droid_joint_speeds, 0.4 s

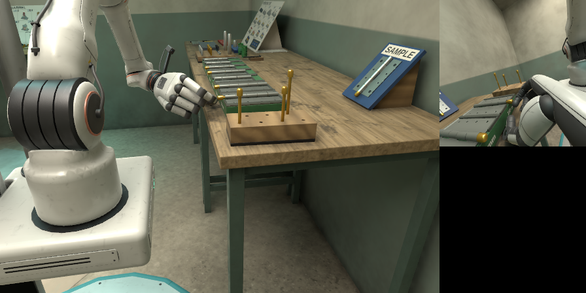R joints -80 36 108 -98 130 162, 368 321 844, 86 -24 -46, -8 -94 34, 12, tips 24 43 155, 25 90 157, 9 62 105, -14 57 94, -30 55 85. Torso joints 361. Base. Camera 248 -527 1118, 13 89 -43, 99 -16 -2

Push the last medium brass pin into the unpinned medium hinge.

[0.00, 0.00, 0.00, 0.00, 0.00, 0.00, 0.91, 0.000, 0.000, 0.000, 0.000, 0.000, 0.000, 0.000, 0.000, 0.000, 0.000, 0.000, 0.000, 0.000, 0.000, 0.000, 0.000, 0.000, 0.000, 0.000]
